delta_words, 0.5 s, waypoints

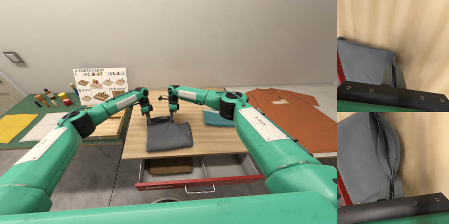R 20 622 541, -10 93 -36, -6 35 93, 6. L -135 621 521, 18 93 -33, -5 35 94, 5. Base. Camera 820, 0 72 70, 100 0 0

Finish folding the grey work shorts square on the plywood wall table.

R left 4 down 20 away 24 tipnear 3 close 2 L left 2 down 20 away 22 tipnear 3 close 1 B500500500
